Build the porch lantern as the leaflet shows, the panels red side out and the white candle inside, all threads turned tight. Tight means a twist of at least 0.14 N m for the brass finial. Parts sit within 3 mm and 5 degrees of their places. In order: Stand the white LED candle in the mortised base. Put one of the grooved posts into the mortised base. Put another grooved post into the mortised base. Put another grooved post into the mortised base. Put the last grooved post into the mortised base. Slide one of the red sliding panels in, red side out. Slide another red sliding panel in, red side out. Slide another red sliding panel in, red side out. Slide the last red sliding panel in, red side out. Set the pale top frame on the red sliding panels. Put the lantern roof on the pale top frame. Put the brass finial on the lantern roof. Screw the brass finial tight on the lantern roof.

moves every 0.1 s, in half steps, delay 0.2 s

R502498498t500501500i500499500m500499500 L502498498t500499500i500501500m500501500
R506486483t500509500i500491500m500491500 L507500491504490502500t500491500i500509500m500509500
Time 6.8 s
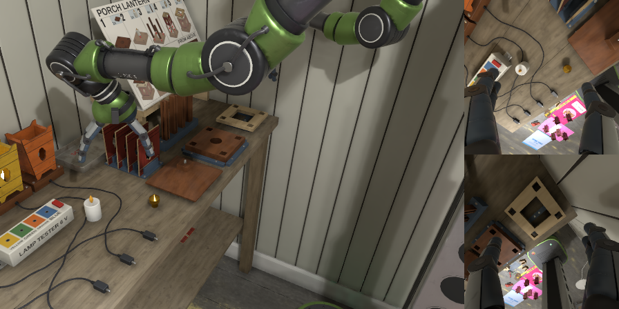C534 R526622558496600503587503549126t500425646i512574647m488574647e598558498 L443622436493600504596506527126t500575645i512426647m488426647e509547397

R511468458t500512500i500488500m500488500 L516502480509476507500t500488500i500512500m500512500
R515454436t500511500i500489500m500489500 L523506469515464510500t500489500i500511500m500511500
R517446423t500510499i500490499m500490499 L528506465518458512500t500489500i500511500m500511500
R518450431504492504500t500511500i500489500m500489500 L528506463519458512500t500489500i500511500m500511500
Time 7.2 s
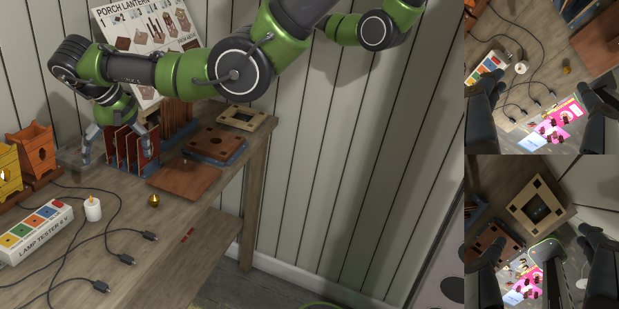C534 R527618553496600503587503549108t500437646i512562647m488562647e601560493 L444622434489599507592507538109t500564646i512438647m488438647e515552393

R516460450509480509500t500511500i500489500m500489500 L528508463517456510500t500489500i500511500m500511500
R512474468514470515500t500512500i500488500m500488500 L526510465517456510500t500489500i500511500m500511500
R510484481516464516500t500511500i500489500m500489500 L526510467517456510500t500489500i500511500m500511500
R511488489516464516500t500511500i500489500m500489500 L526508467518456512500t500489500i500511500m500511500
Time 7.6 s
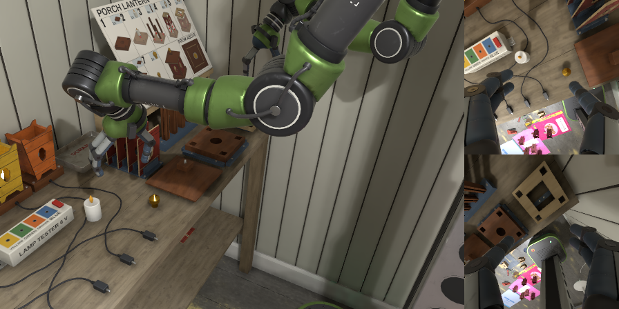C534 R530611543491599507582504557082t500450646i512549647m488549647e607563485 L449624427481597514579507561083t500551646i512451647m488451647e528560385

R511488491516462516500t500511500i500488500m500488500 L528508467518456512500t500497500i500502500m500502500
R513488490516462516500t500512500i500488500m500488500 L526506467518460512500t500489498i500509499m500509499
R513488488518462518500t500512500i500488500m500488500 L525506471515464510500t500497500i500502500m500502500
R511488489516464516500i500493500m500493500 L521506473513468511500t500489498i500509499m500509499
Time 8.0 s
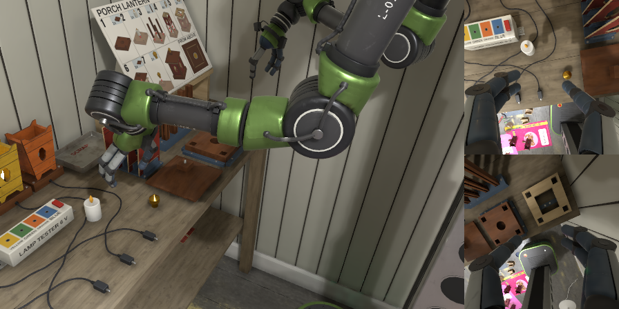C534 R531609542479597513567504574054t500463646i512535647m488535647e611565482 L452625422470594517560504580065t500541646i512459647m488459647e543565380

R509490491516468516500t500507498i500494499m500494499 L518506478511470509500t500502500i500499500m500499500
R507490493514470515500t500504500i500496500m500496500 L512504482509478507500i500499500m500499500
R507492493514474513500t500507499i500494499m500494499 Lt500505501
R507494495509480509500t500514496i500489497m500489497 L504500496
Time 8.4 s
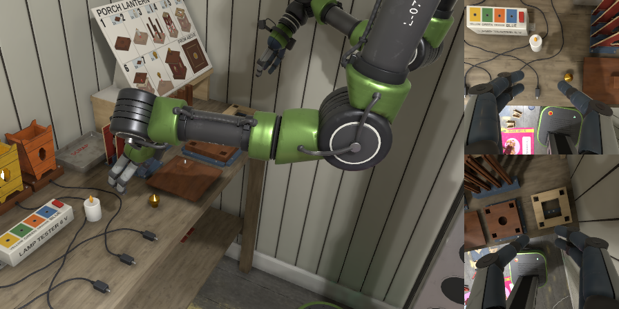C534 R532607540467593517551502586036t500473645i512527646m488527646e614565479 L455626418463591518545501589057t500537645i512463646m488463646e552566377

Rt500503499i500497499m500497499
Rt500496501i500502501m500502501
hold
hold
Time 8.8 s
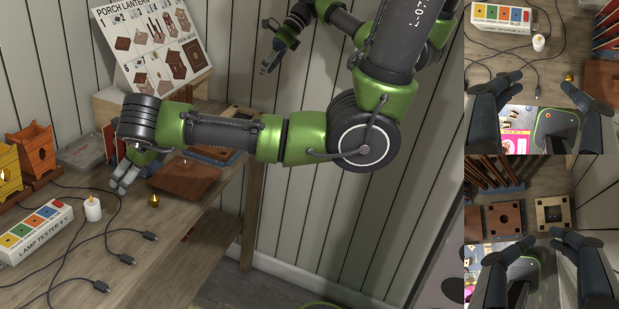C534 R532606540462591518543500590025t500479644i512521645m488521645e615566478 L455626418462591518543500590060t500539646i512462646m488462646e554566377

hold
hold
R502498498 L504498500
hold
R504496498
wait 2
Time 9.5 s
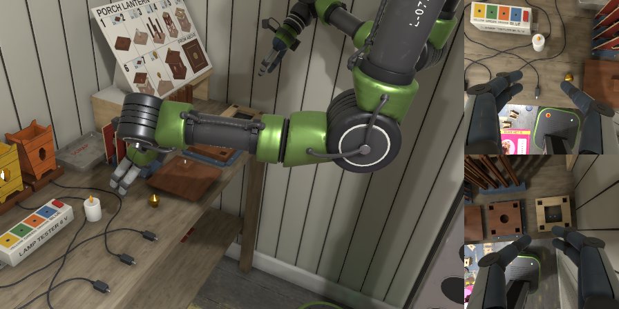C534 R532606539462591518543500590031t500475645i512524647m488524647e615566478 L455626418462591518544500590060t500539646i512462646m488462646e554566377

hold
B501500500
B508502500
B521506500
L498502500 B533510500
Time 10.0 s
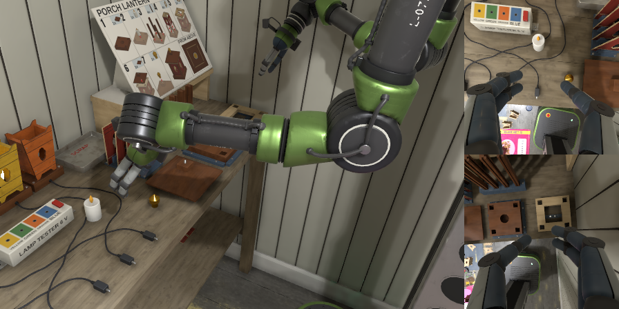C534 R533606539462591518543500590031t500475645i512524647m488524647e614566478 L455626418462591518544500590060t500539646i512462646m488462646e553566377

B541512499
B544513499
B542513500
B534510500
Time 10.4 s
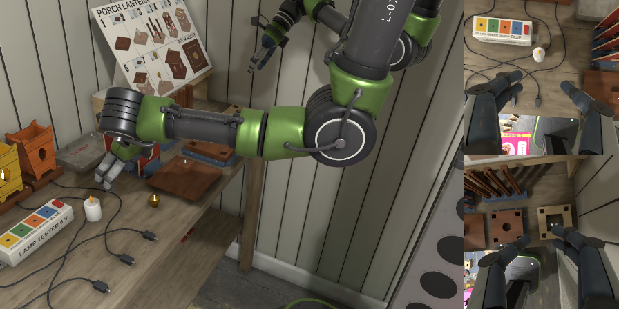C534 R519606544462590518543500590031t500475645i512524647m488524647e598566483 L441626423462591518544501590060t500539646i512462646m488462646e537566382

B522506500
B509502500
hold
R510498499
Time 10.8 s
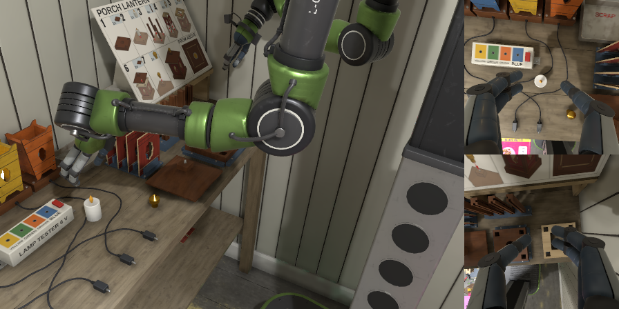C534 R504606548462591518543500590031t500475645i512524647m488524647e588566486 L427627427462591518544500590060t500539646i512462646m488462646e527566385

L500498500500498500500
hold
hold
hold
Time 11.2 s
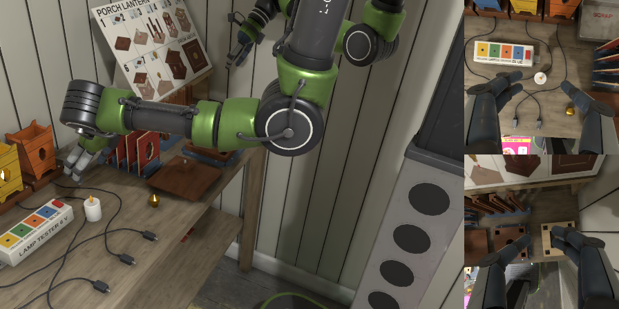C534 R507605548461590518543500590031t500475645i512524647m488524647e588566487 L430626426461590518543500590060t500539646i512462646m488462646e527566386

hold
hold
hold
L504498500
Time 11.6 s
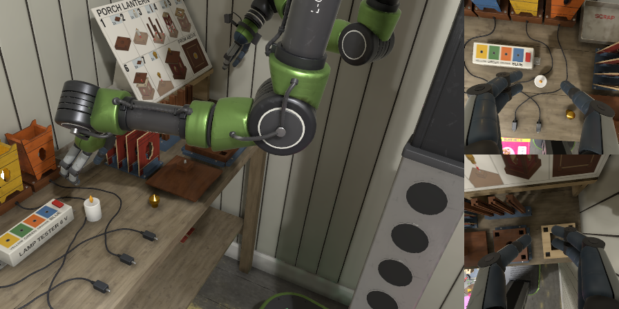C534 R505606548462591518543500590031t500475645i512524647m488524647e588566486 L428627427462591518543500590060t500539646i512462646m488462646e527566386

hold
hold
R487500508 L500518498
R468500518 L500546498
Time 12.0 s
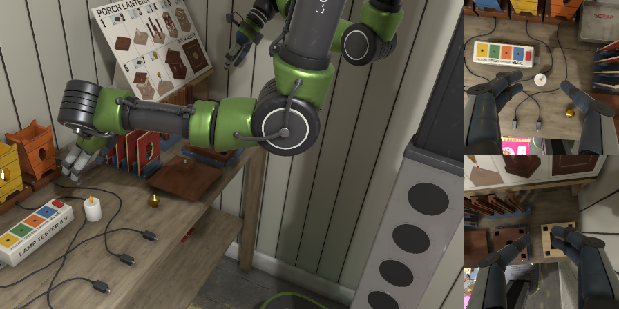C534 R506606548462591518543500590031t500475645i512524647m488524647e588566487 L429626427462591518543500590060t500539646i512462646m488462646e527566386

R455500527 L500566498
R453500530 L498568500
R464500522 L500550500
L502528498
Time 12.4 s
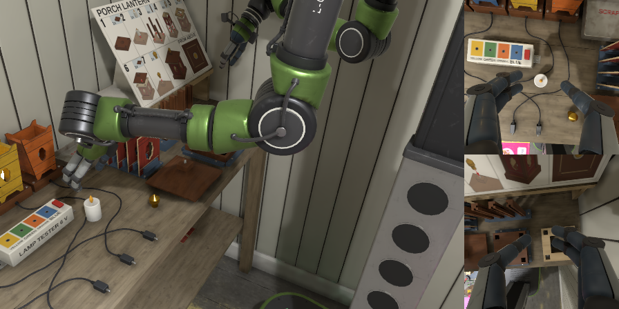C534 R500606552462591518543500590031t500475645i512524647m488524647e583564492 L428634426462591518543500590060t500539646i512462646m488462646e525566386

R494498503
hold
hold
hold
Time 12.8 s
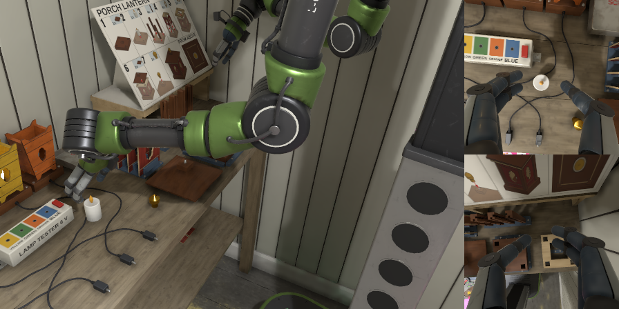C534 R496606554462591518543500590031t500475645i512524647m488524647e581564494 L428639426462591518543500590060t500539646i512462646m488462646e524566386

hold
hold
hold
L502520502
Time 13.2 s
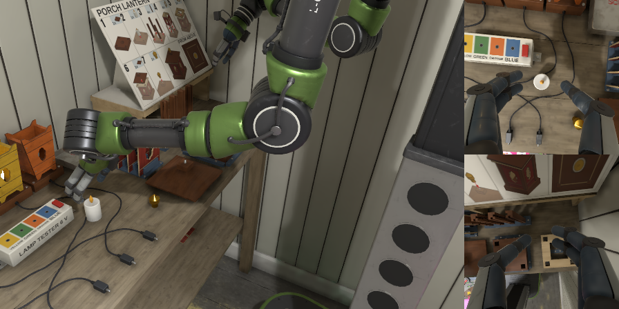C534 R496606554462591518543500590031t500475645i512524647m488524647e581564494 L428639426462591518543500590060t500539646i512462646m488462646e524566386

L502540502
L502554502
L502552502
L502548500
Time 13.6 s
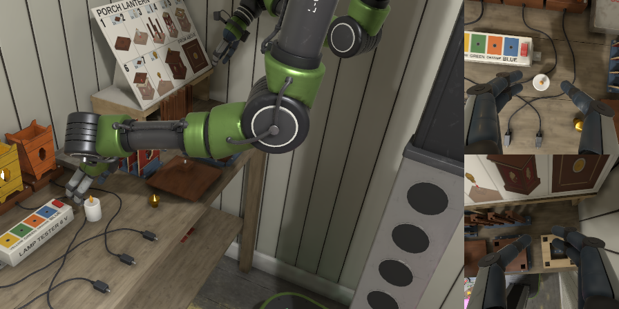C534 R497606554462591518543500590031t500475645i512524647m488524647e581564494 L428644427462591518543500590060t500539646i512462646m488462646e522566386

L502542500
L502528500
hold
L504502500502500500500
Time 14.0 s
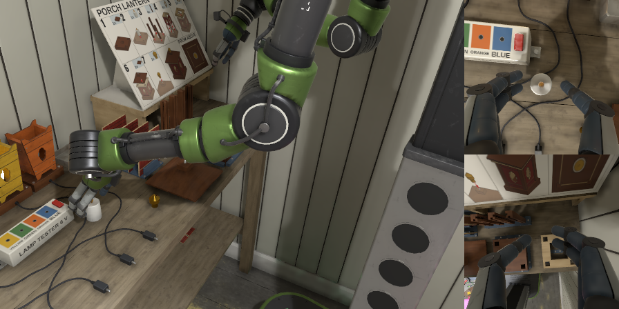C534 R496606554462591518543500590031t500475645i512524647m488524647e581564494 L428652427462591518543500590060t500539646i512462646m488462646e519565387

L502498498
hold
hold
Lt500492500i500508500m500508500
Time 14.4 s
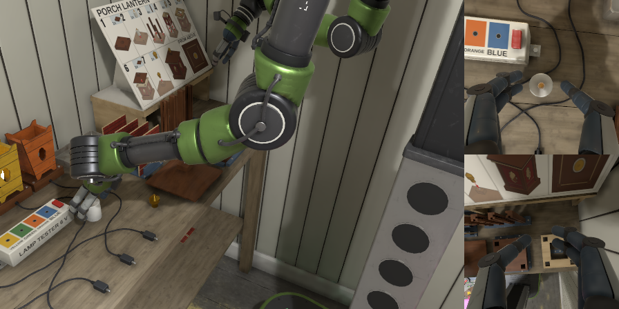C534 R496606554462591518543500590031t500475645i512524647m488524647e581564494 L428653427462591519543500590060t500539646i512462646m488462646e519565387

Lt500488500i500512500m500512500
Lt500488500i500512500m500512500
Lt500488500i500512500m500512500
Lt500497500i500502500m500502500
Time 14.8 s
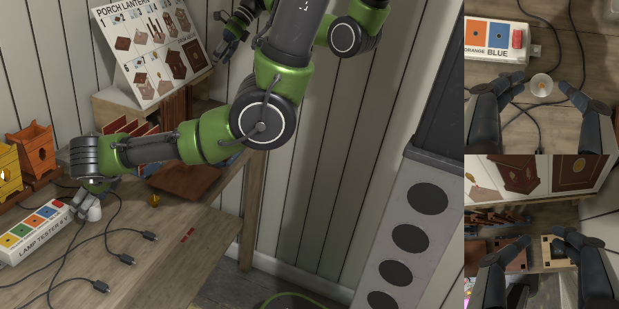C534 R496606554462591518543500590031t500475645i512524647m488524647e581564494 L428653427462591519543500590044t500531646i512470647m488470647e519565387

Lt500493498i500505499m500505499
Lt500489496i500507497m500508497
Lt500487496i500510497m500511497
L502494500t500489497
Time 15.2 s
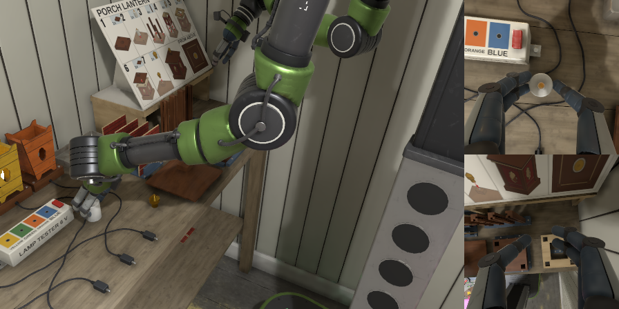C534 R496606554462591518543500590031t500475645i512524647m488524647e581564494 L428653427462591519543500590030t500524645i512477646m488476647e519565387

L502482500m500511497
L502464500t500493498i500506499m500508498
L502442500
L502440500
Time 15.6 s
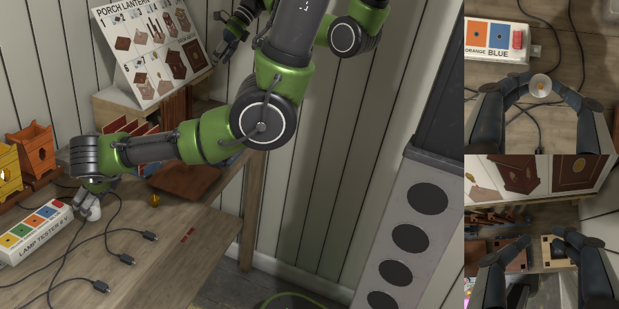C534 R496606554462591518543500590031t500475645i512524647m488524647e581564494 L428651427462591519543500590028t500523645i512478646m488477646e520565387

L502458500t500493498
hold
hold
hold
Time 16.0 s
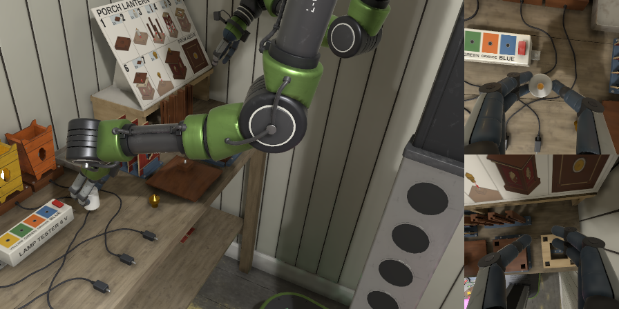C534 R497606554462591518543500590031t500475645i512524647m488524647e581564494 L428643427462591519543500590029t500523645i512478646m488476646e523566386

hold
hold
L530494533500512500500
L558490568500522500500
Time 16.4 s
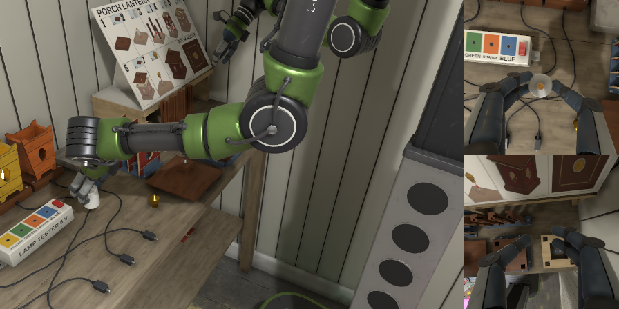C534 R496606554462591518543500590031t500475645i512524647m488524647e581564494 L428643427462591519543500590029t500523645i512478646m488476646e523566386

L580490595500528500500
L586490603500530500500
L587492605500532500500t500492498i500507498m500509498
L587492605502532500500t500490497i500508498m500510497
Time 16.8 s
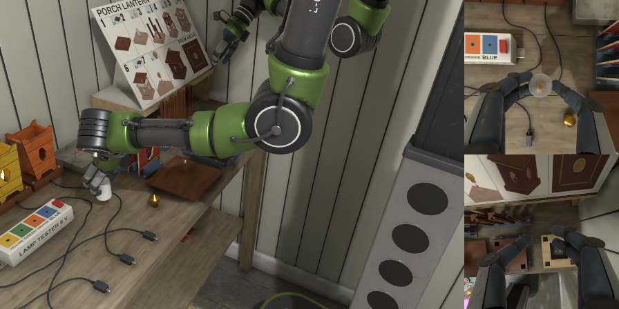C534 R496606554462591518543500590031t500475645i512524647m488524647e581564494 L437642438464591522553500585029t500523645i512478646m488476646e528566386

L587494605502532500500t500489497i500509498m500511497
L586494603502532500500
L586496603502532498500
L586496603502532498500
